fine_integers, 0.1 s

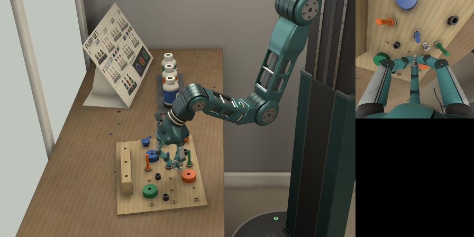R 491 -53 72, 0 0 -100, -87 49 0, 11, tips 0 -13 152, 11 7 152, -13 7 152. Base. Camera 1084 1072 1094, -40 -73 -56, -86 51 -5
49101,-5258,7164,-15790,27155,11,1060,0,-1296,15223,1142,660,15198,-1269,733,15204,0,0,0

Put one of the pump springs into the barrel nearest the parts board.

46338,-8300,10157,-14225,28006,11,0,0,-445,14855,23,6,14585,-153,81,14626,7,0,-2
